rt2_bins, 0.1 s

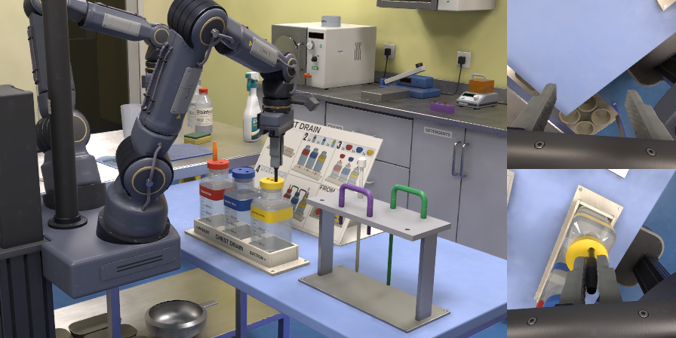R 389 -251 1107, 0 0 -100, -87 -50 0, 12. L 381 254 1142, 0 -1 -100, -72 -69 1, 74. Base. Camera -694 -1498 1534, 61 75 -26, 78 -63 1

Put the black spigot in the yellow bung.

0 128 128 123 128 128 128 237 128 128 128 128 128 128 83 128 128 128
